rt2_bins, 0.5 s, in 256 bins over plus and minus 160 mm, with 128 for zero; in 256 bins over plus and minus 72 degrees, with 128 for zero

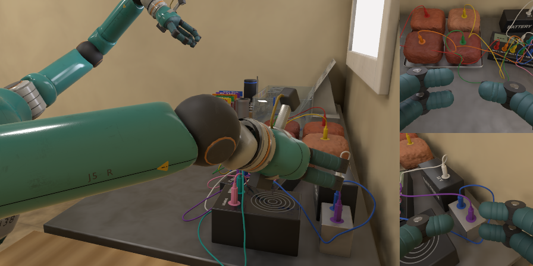R 717 -311 168, 76 51 -40, 56 -83 0, 22, tips 0 -20 129, 12 19 131, -12 19 131. L 596 293 349, 66 -35 -66, -48 -88 0, 22, tips 0 20 130, 12 -20 131, -12 -19 130. Base. Camera 502 -750 346, 10 96 -26, 99 -11 -1

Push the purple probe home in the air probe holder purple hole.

0 62 154 186 116 141 104 211 128 128 128 128 128 128 128 128 128 128 128 128 128 128 128 210 128 128 128 128 128 128 128 128 128 128 128 128
